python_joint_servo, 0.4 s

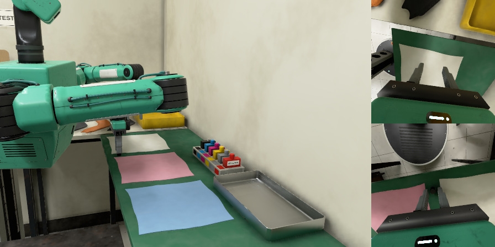R joints 95 -10 -97 113 91 -80 109, 288 161 27, 0 0 -100, -22 98 0, 25. L joints 98 94 -89 138 96 -96 -33, 339 410 95, 0 0 -100, 97 22 0, 50. Torso joints 503. Base. Camera 409 -997 428, 12 96 -25, 99 -11 2
right.servo_j([1.666, -0.169, -1.698, 1.964, 1.596, -1.400, 1.902])
right.gripper.move(0.025)
left.servo_j([1.707, 1.648, -1.549, 2.417, 1.680, -1.679, -0.571])
left.gripper.move(0.050)
torso.move(0.503)
base.move(0.000, 0.000, 0.000)

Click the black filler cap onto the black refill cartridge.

right.servo_j([1.652, -0.172, -1.717, 1.961, 1.578, -1.391, 1.903])
